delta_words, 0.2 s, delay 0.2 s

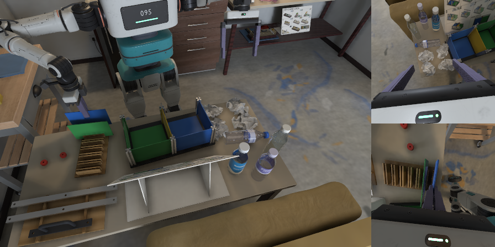R -449 714 615, -1 100 0, -15 0 99, 3. L 233 507 780, 6 90 -43, -99 0 -13, 128. Base. Camera 1616, 1 79 62, 100 -1 0

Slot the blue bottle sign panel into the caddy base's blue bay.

R right 5 up 95 away 1 tipaway 0 close 3 L right 0 B500500500
